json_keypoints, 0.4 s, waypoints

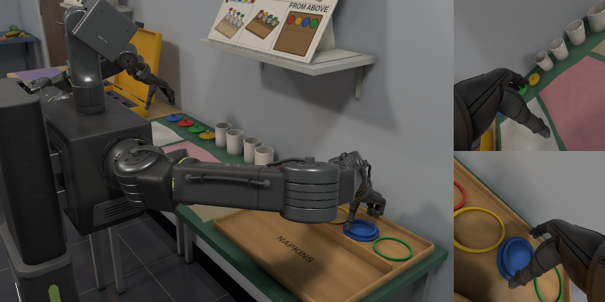R 586 -333 41, 1 0 -100, 100 0 1, 81, tips 13 -11 103, 20 89 104, 5 90 105, -9 34 55, -18 33 50. L 416 404 182, 0 0 -100, -100 0 0, 81, tips 13 10 103, 18 -89 104, 3 -90 105, -11 -90 102, -24 -88 86. Base. Camera -224 -891 645, 53 74 -41, 81 -58 0
{"right": {"points": [585.5, -333.2, 160.7, 535.8, -333.2, 40.4, 636.4, -333.0, 41.0], "thumb": [12.7, -10.5, 103.1], "index": [19.7, 89.4, 104.2], "middle": [5.5, 89.6, 105.4], "ring": [-8.7, 34.0, 55.3], "little": [-18.0, 32.7, 50.0]}, "left": {"points": [415.9, 404.1, 302.0, 365.3, 404.1, 182.1, 465.9, 404.1, 181.9], "thumb": [12.6, 10.4, 103.3], "index": [17.7, -89.1, 104.2], "middle": [3.4, -89.6, 105.2], "ring": [-10.5, -90.1, 102.1], "little": [-23.7, -87.9, 85.7]}, "base": [0.0, 0.0, 0.000]}

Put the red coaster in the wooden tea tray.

{"right": {"points": [590.0, -303.6, 196.5, 539.2, -303.5, 76.7, 639.8, -303.3, 76.3], "thumb": [12.8, -10.6, 103.1], "index": [19.6, 89.7, 104.3], "middle": [5.4, 89.8, 105.3], "ring": [-8.8, 34.1, 54.5], "little": [-17.6, 32.8, 49.9]}, "left": {"points": [415.6, 404.2, 302.0, 365.1, 404.3, 182.1, 465.7, 404.3, 181.9]}, "base": [-0.2, -0.2, -0.001]}
